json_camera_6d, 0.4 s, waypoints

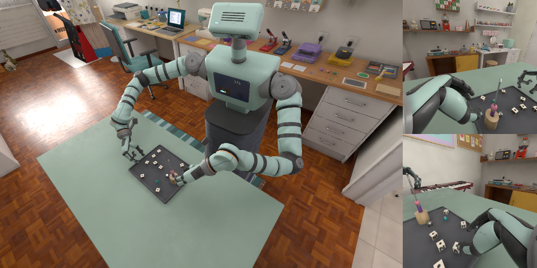R -283 109 826, 69 64 34, -32 70 -64, 15, tips 13 20 105, 13 59 105, 6 37 62. L -75 152 676, -51 18 84, 64 -57 51, 30, tips 13 -18 104, 18 -61 105, 4 -60 105. Base. Camera 718, -5 -69 -73
{"right": {"position": [-0.283, 0.109, 0.826], "rotation": [0.647, -0.331, -0.687, -0.323, 0.697, -0.640], "gripper": 0.015, "thumb": [0.013, 0.020, 0.105], "index": [0.013, 0.059, 0.105], "middle": [0.006, 0.037, 0.062]}, "left": {"position": [-0.075, 0.152, 0.676], "rotation": [-0.573, -0.800, -0.179, 0.643, -0.574, 0.507], "gripper": 0.030, "thumb": [0.013, -0.018, 0.104], "index": [0.018, -0.061, 0.105], "middle": [0.004, -0.060, 0.105]}, "base": [0.000, 0.000, 0.000]}

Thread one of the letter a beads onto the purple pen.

{"right": {"position": [-0.298, 0.106, 0.835], "rotation": [0.656, -0.360, -0.663, -0.273, 0.706, -0.653], "gripper": 0.016, "thumb": [0.013, 0.020, 0.105], "index": [0.013, 0.058, 0.105], "middle": [0.006, 0.037, 0.061]}, "left": {"position": [-0.074, 0.152, 0.676], "rotation": [-0.573, -0.800, -0.179, 0.643, -0.574, 0.507], "gripper": 0.030, "thumb": [0.013, -0.018, 0.104], "index": [0.018, -0.061, 0.105], "middle": [0.004, -0.061, 0.105]}, "base": [0.000, 0.001, -0.001]}
